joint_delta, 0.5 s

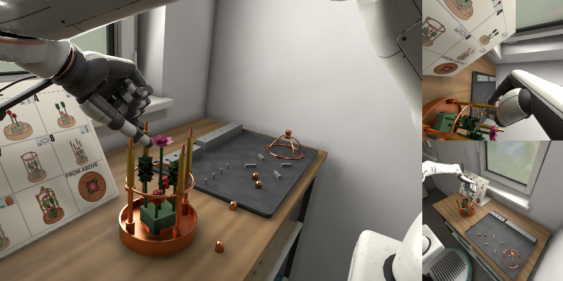R joints -25 38 75 -91 121 26, 611 56 189, -51 -48 -71, 64 -76 5, 0, tips 22 51 176, 23 80 178, 10 64 90, -15 61 79, -32 60 72. Torso joints 466. Base. Camera 228 486 412, 44 -82 -36, -86 -50 11

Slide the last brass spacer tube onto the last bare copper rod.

R500499502500499501509t500491500i499509500m500498504r500497504l501498504 B500500500
